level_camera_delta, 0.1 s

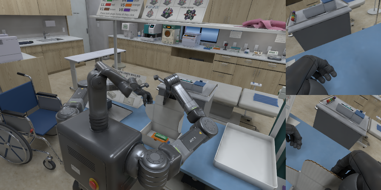R 171 525 953, -21 98 6, 48 5 88, 16, tips 15 28 124, 21 59 125, 4 59 125, -12 59 122, -27 60 110. L 71 627 1087, 28 93 -24, -54 -5 -84, 50, tips 15 -14 124, 21 -79 126, 4 -79 125, -12 -80 121, -28 -82 109. Base. Camera 788, 2 45 89, 100 -4 0

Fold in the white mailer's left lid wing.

R500501501500500500496t500500500i500495500m500495500r500495500l500494500 L512500491498499497501t500500500m500500500r500500500l500500500 B500500500
